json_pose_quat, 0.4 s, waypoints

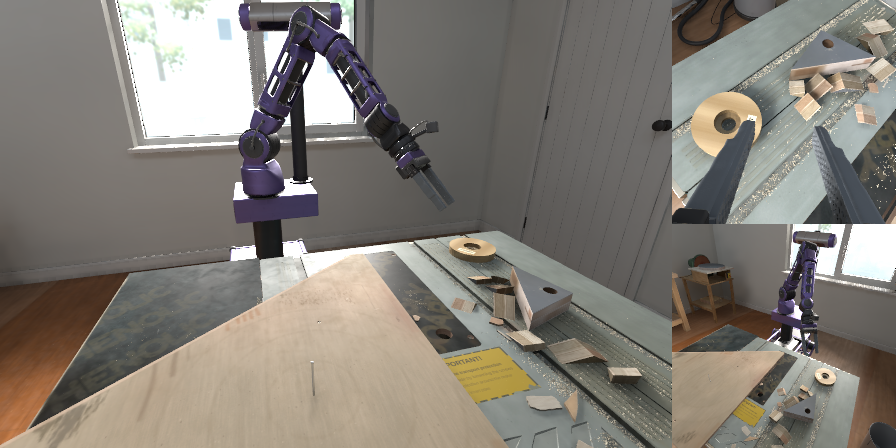R 483 389 147, 54 44 -72, 66 -75 3, 52. Camera 1138 -29 379, -91 22 -36, 24 97 -1
{"arm": {"position": [0.483, 0.389, 0.147], "rotation": [0.118, -0.864, -0.334, -0.356], "gripper": 0.052}}

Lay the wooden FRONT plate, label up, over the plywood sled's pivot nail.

{"arm": {"position": [0.464, 0.444, 0.080], "rotation": [0.144, -0.856, -0.354, -0.348]}}
